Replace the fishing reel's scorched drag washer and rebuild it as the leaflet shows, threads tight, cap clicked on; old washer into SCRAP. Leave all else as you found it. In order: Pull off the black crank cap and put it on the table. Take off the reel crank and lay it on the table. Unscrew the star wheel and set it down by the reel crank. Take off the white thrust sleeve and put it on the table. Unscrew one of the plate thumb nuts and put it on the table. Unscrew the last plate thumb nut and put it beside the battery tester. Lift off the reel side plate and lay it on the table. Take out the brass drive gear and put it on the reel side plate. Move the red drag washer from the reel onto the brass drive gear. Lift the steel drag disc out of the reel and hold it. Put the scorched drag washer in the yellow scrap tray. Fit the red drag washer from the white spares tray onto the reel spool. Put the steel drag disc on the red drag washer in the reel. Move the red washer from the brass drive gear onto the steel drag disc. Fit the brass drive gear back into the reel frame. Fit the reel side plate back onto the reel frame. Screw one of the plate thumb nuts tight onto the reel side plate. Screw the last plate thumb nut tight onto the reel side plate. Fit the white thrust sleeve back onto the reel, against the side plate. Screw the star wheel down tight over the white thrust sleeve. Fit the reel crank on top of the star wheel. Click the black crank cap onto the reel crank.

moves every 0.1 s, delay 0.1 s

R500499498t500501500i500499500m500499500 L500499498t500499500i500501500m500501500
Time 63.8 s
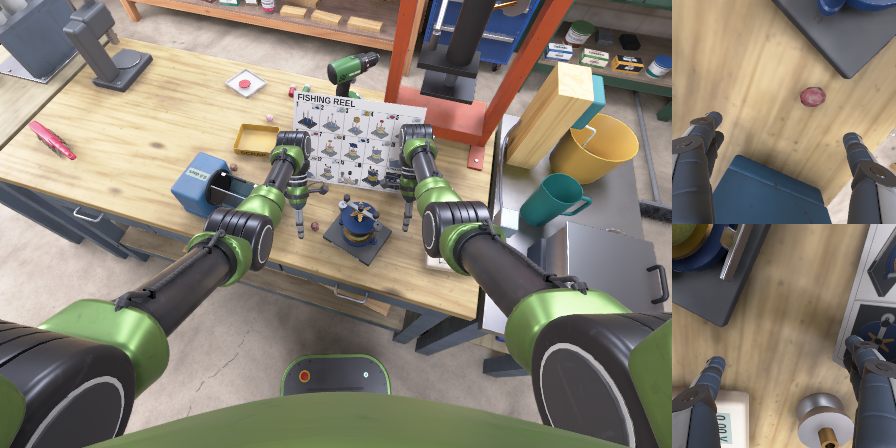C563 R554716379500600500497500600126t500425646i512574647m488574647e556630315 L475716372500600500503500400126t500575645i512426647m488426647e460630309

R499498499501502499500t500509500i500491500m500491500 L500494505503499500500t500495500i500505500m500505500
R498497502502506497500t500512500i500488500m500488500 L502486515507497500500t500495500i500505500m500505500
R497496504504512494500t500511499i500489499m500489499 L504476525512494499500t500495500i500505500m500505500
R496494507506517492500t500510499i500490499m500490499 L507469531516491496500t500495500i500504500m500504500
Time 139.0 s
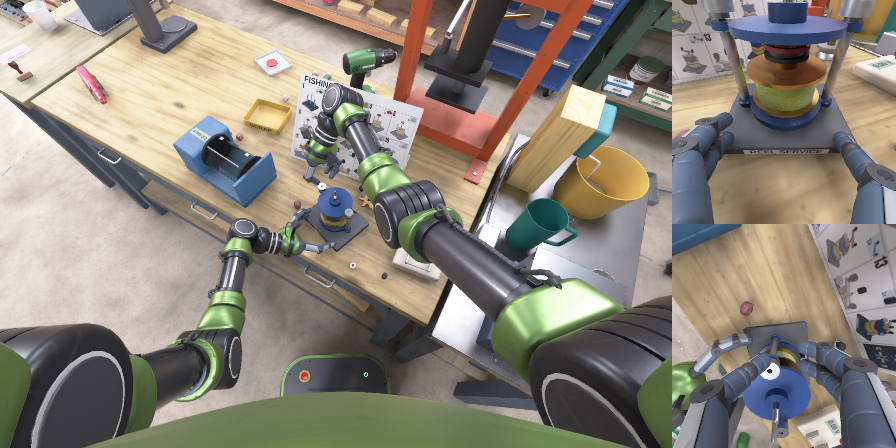C563 R492690386500600500575500566030t500477645i512523647m488523646e534624317 L489718361567545560564508423110t500563646i512437647m488437647e447655263

R521501480
R528501494t500499501
R529501507
R520500521
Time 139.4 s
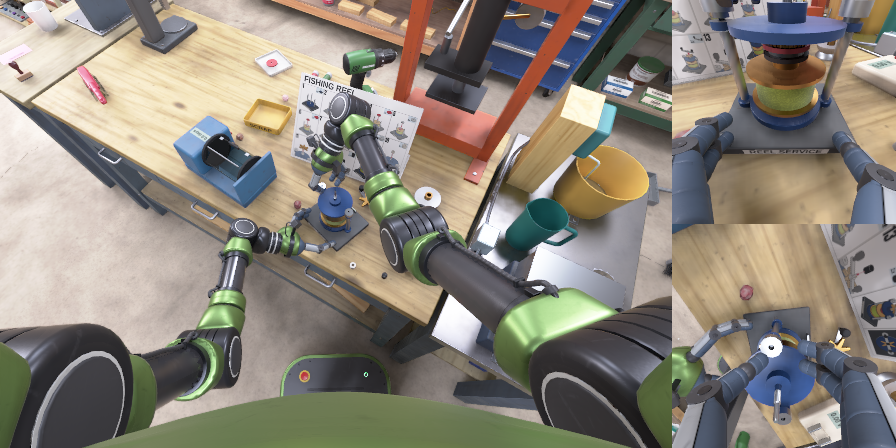C562 R499690382500600500575500566033t500473646i512523647m488523646e538631312 L489718361567545559563508423110t500563646i512437647m488436647e446655264

R508500529
R491500528t500503499
R476499522
R470499505
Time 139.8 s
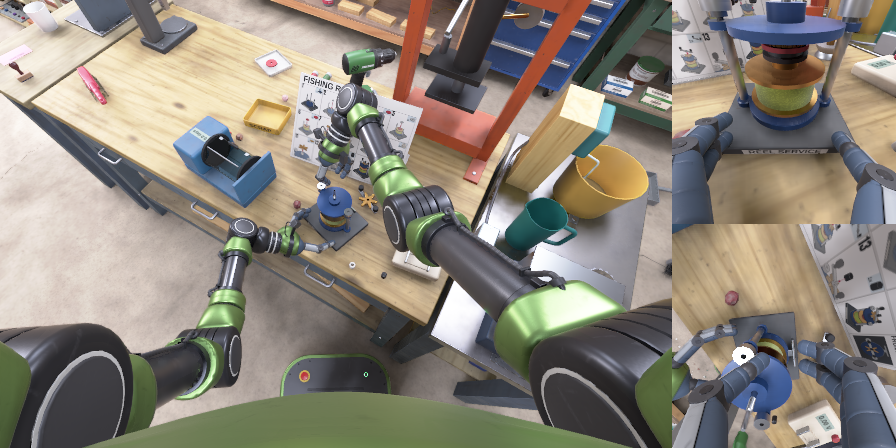C562 R498690390500600500575500566030t500476645i512523647m488523646e536621321 L488718361567545559563507423110t500563646i512437647m488436647e446655264

R473499489
R482500477
R495500471
R510501473t500498501
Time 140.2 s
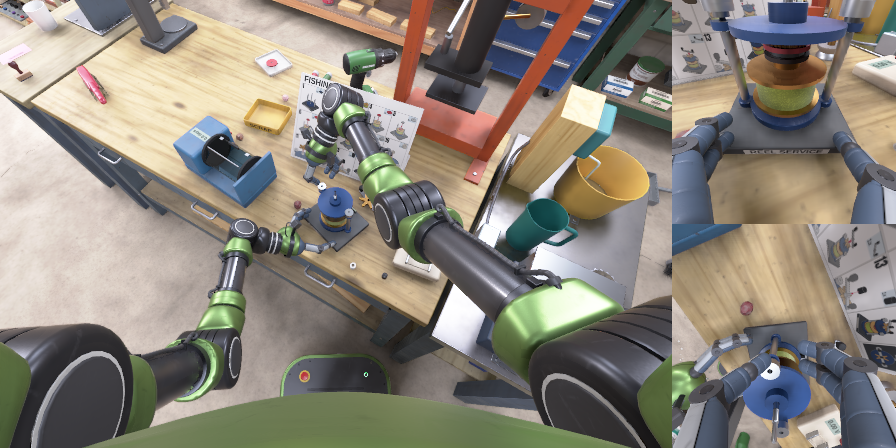C563 R492690386500600500575500566029t500477645i512523647m488523646e534625317 L489718361567545560564508423110t500563646i512437647m488437647e447655263

R522501480t500497501
R529501494
R529501508
R520500521t500501500
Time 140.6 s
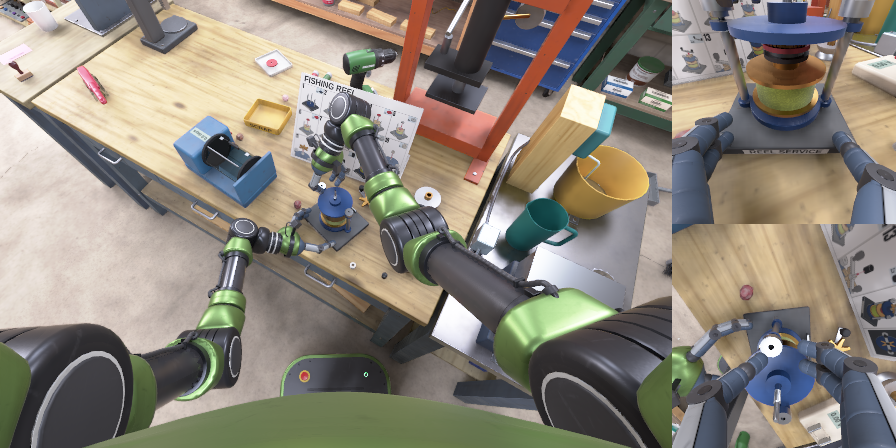C562 R499690382500600500575500566033t500473646i512523647m488523646e538631312 L489718361567545559563508423110t500563646i512437647m488436647e446655264

R507500529
R491500528t500503499
R476499522
R471499504
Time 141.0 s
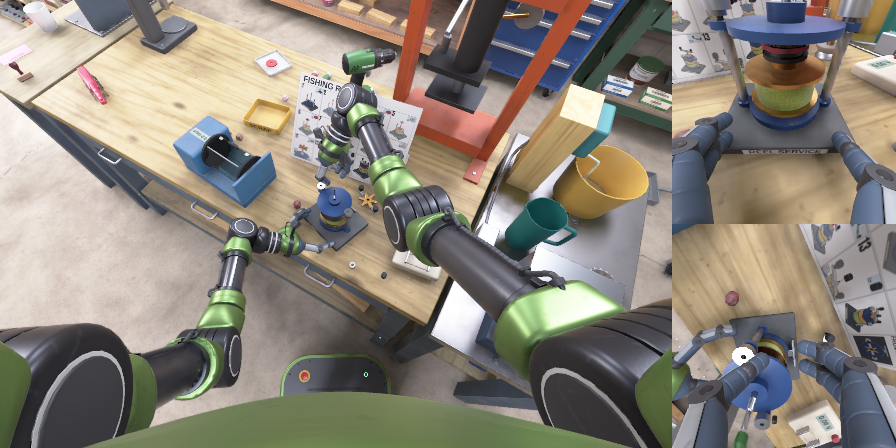C563 R498690390500600500575500566030t500476645i512523647m488523646e536621321 L488718361567545559563507423110t500563646i512437647m488436647e446655264

R473499489
R483500477
R495500472
R510500474
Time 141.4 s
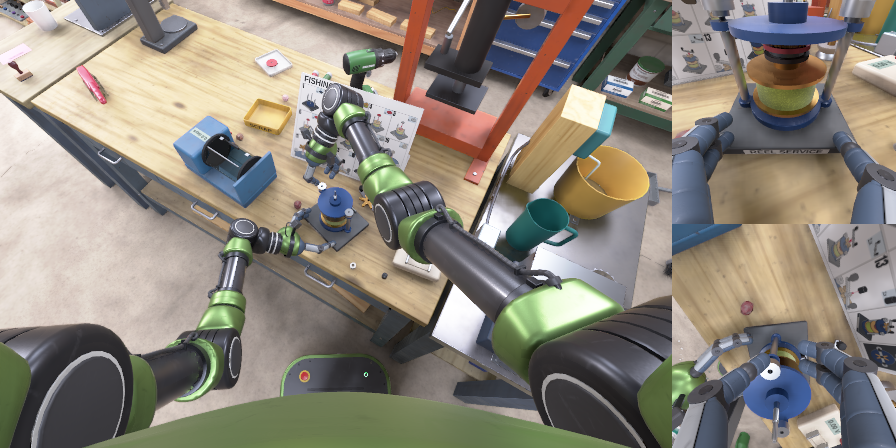C563 R492690386500600500575500566031t500476645i512523647m488523646e534625316 L489718361567545560564508423110t500563646i512437647m488437647e447655263

R521500481
R528500495t500500501
R528501508
R520501521
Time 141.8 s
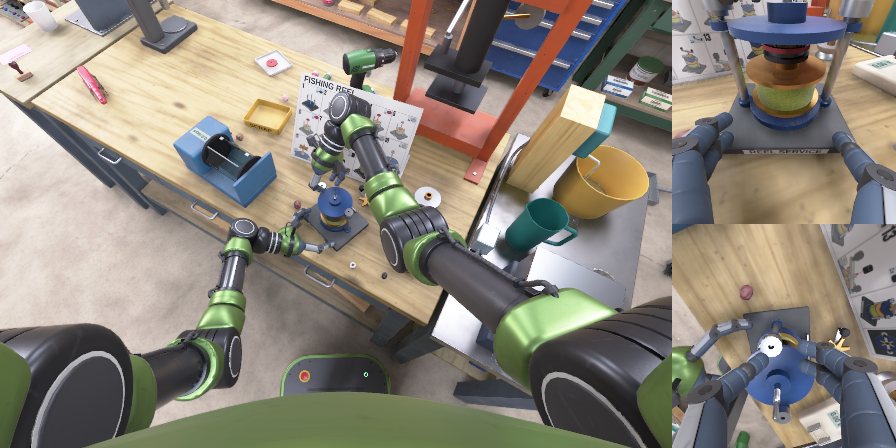C562 R498690382500600500575500566032t500474646i512523647m488523646e537631312 L489718361567545559563508423110t500563646i512437647m488436647e446655264

R507501529
R491500527
R477499519t500499500
R472499503
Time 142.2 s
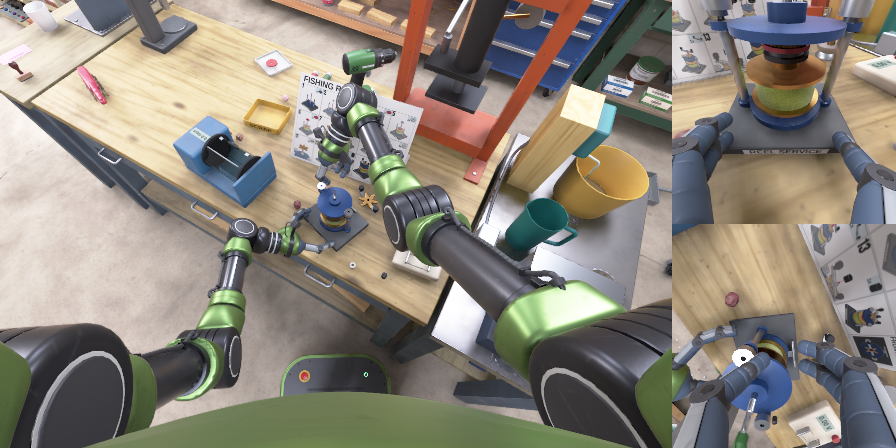C563 R498690390500600500575500566030t500476646i512523647m488523646e536621320 L489718361567545559563508423110t500563646i512437647m488437647e446655263

R473499489
R483500477
R495500471
R510500474
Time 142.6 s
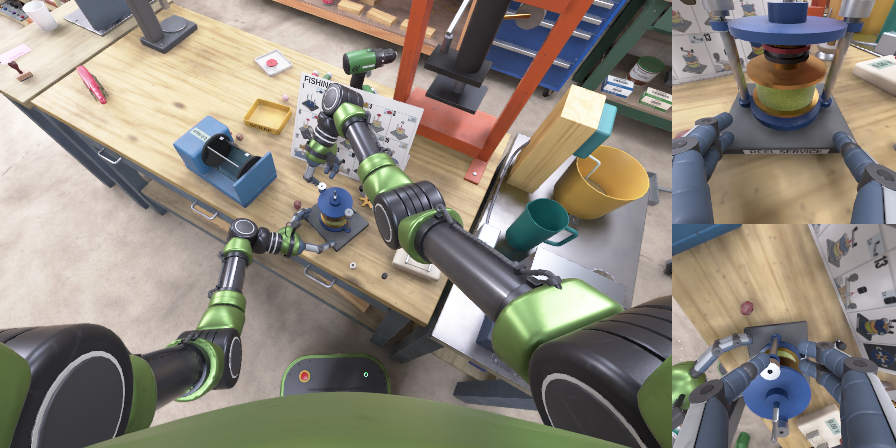C563 R492690386500600500575500566031t500475646i512523647m488523646e534625316 L489718361567545560564508423110t500563646i512437647m488437647e447655263

R521500481
R528500495t500500499
R528500508t500501499
R519500521
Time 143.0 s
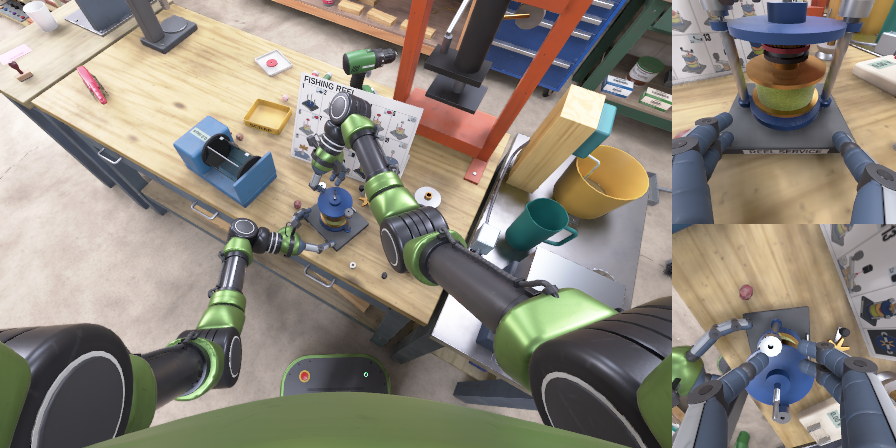C562 R499690382500600500575500566032t500475645i512523647m488523646e538631312 L489718361567545559563508423110t500563646i512437647m488436647e446655264

R507500529t500501500
R491500527
R477500519
R472500503
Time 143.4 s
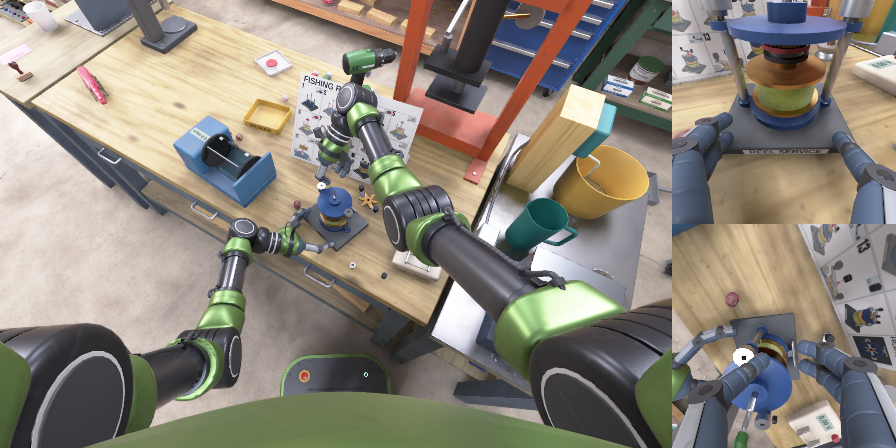C563 R499690390500600500575500566031t500476645i512523647m488523646e538624318 L488718361567545559563508423110t500563646i512437647m488436647e446655264

R473499489
R483500477
R493500472501500499500
R497502475505500494500t500499500
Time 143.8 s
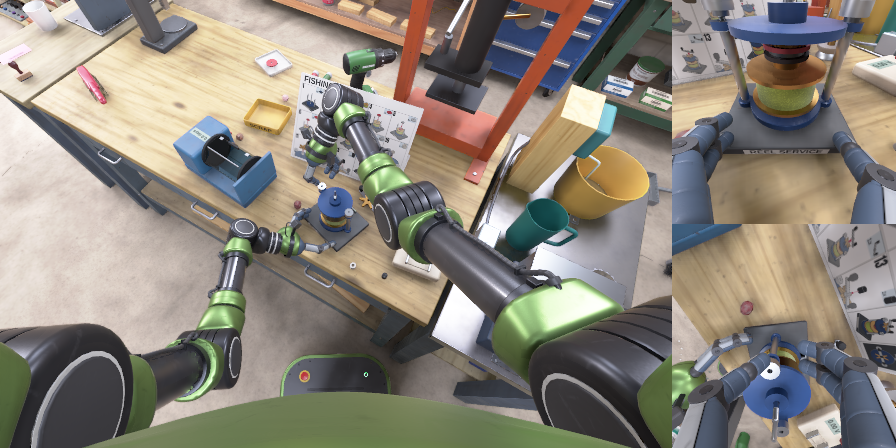C563 R492690386500600500575500566030t500476645i512523647m488523646e534625316 L489718361567545560564508423110t500563646i512437647m488437647e447655263

R498504482508500490500
R497504491505500495500
R499504497499500502500
R500503500496500505500
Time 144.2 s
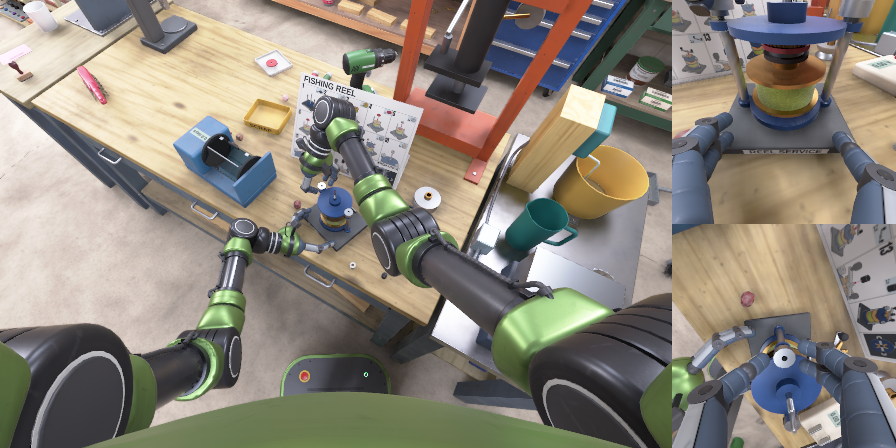C562 R491691382506600506575492566031t500476645i512523647m488523646e534631311 L489718361567545559563508423110t500563646i512437647m488436647e446655264

hold
hold
hold
hold
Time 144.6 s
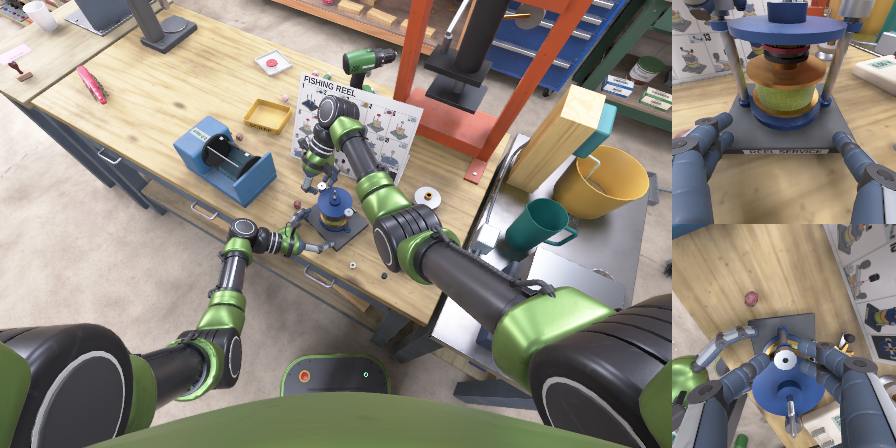C563 R491692382502600502575497566031t500476645i512523647m488523646e534630312 L489718361567545559563508423110t500563646i512437647m488437647e446655263

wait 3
R501501500t500508500i500492500m500492500
Rt500501500i500499500m500499500
Rt500506499i500495499m500496499
Rt500504500i500495500m500496500
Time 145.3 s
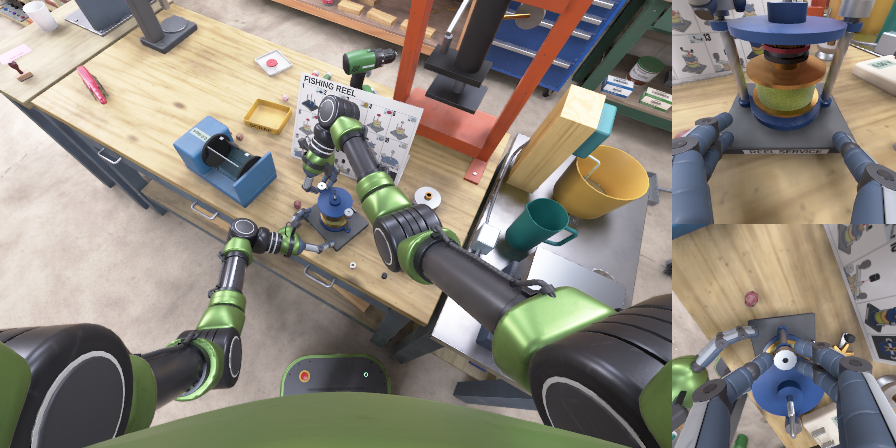C563 R491692382502600502575497566024t500479645i512520646m488520646e534630312 L489718361567545559563508423110t500563646i512437647m488437647e446655264

Ri500495500
R500499500t500498501i500496501
R500494500i500501500m500499500
R501486500t500506498i500496498m500497499
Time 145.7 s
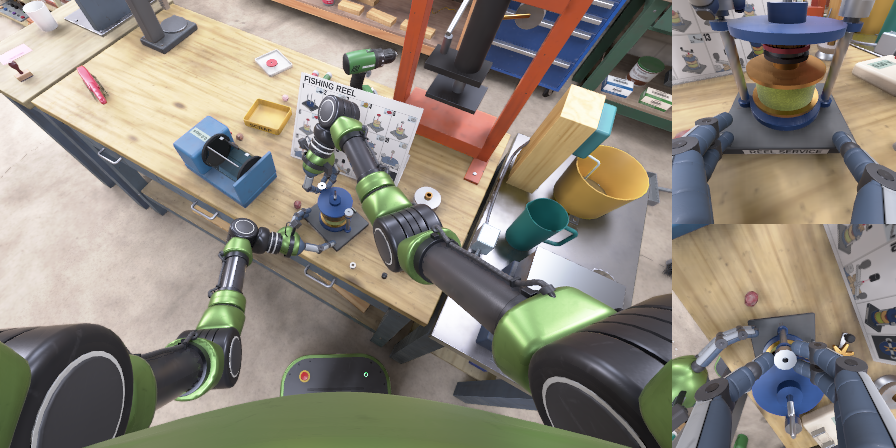C562 R492691382502600502575497566020t500480646i512516647m488516647e534630312 L489718361567545559563508423110t500563646i512437647m488437647e446655264

R506477503500501500500t500513495i500492496m500493497
R513472508500502500500t500516494i500488496m500489496
R528483518500504500500
R542498528500505500500t500513495m500489496
